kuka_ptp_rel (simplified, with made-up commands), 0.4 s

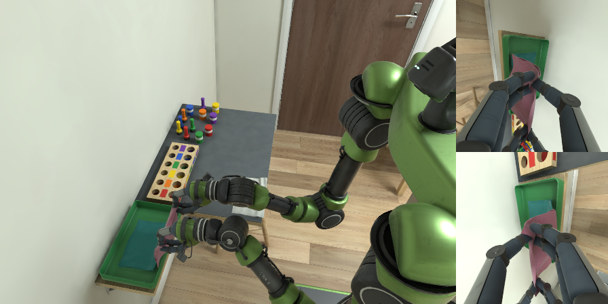R joints -23 1 126 -32 -48 -154, 599 -87 171, 69 -1 -73, -73 0 -69, 0, tips 0 -6 146, 12 5 147, -12 4 147. L joints -28 3 123 -37 -50 -150, 598 53 171, 68 0 -73, 73 0 68, 0, tips 0 8 145, 12 -4 147, -12 -3 146. Torso joints 506. Base. Camera 318 540 1045, 13 -71 -69, -98 -18 0

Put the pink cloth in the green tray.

R: PTP_REL {A1 4.05, A2 9.13, A3 -9.12, A4 6.68, A5 -1.98, A6 -4.95}
R: GRIP(0.3)
L: PTP_REL {A1 3.50, A2 9.40, A3 -9.90, A4 5.99, A5 -1.39, A6 -4.20}
